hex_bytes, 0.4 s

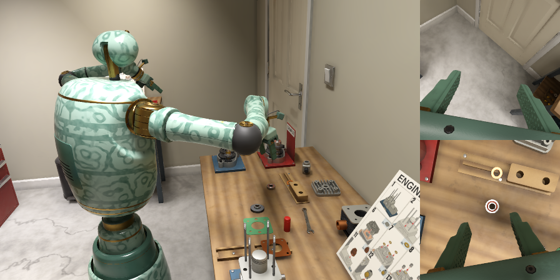R 194 533 1167, 24 96 14, 53 0 -85, 54. L -314 385 1751, 55 72 43, 61 0 -79, 79. Base. Camera 691, -2 37 93, 100 6 0

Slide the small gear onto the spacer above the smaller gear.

47FA009788B681256C81A80080080080080080048F800800800
